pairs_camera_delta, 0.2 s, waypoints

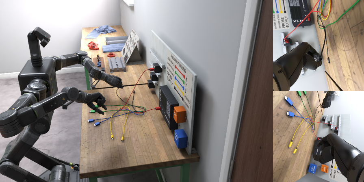R -182 106 1410, 72 67 19, 18 -45 88, 19, tips 15 23 124, 15 71 126, 7 44 74, -10 41 66, -21 39 59. L -117 -31 1921, 57 28 77, -71 -29 64, 1, tips 12 -35 124, 17 -56 126, 7 -45 63, -10 -43 56, -22 -42 51. Base. Camera 908, -3 -90 -44

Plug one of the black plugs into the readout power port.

R: position x=+0 y=+0 z=+0 grip=-1 thumb thumb_x=+0 thumb_y=+1 thumb_z=+0 middle middle_x=+0 middle_y=+0 middle_z=-1 ring ring_x=+0 ring_y=+0 ring_z=+0 little little_x=+0 little_y=+0 little_z=+0 | L: position x=-20 y=+9 z=-17 rotation rx=+0.2 ry=+8.3 rz=+4.7 grip=-1 thumb thumb_x=+6 thumb_y=-18 thumb_z=-6 index index_x=+3 index_y=+19 index_z=-7 middle middle_x=+0 middle_y=+0 middle_z=+0 ring ring_x=+0 ring_y=+0 ring_z=+0 little little_x=+1 little_y=+1 little_z=+0 | base forward=+0 left=+0 turn_left=+0.0
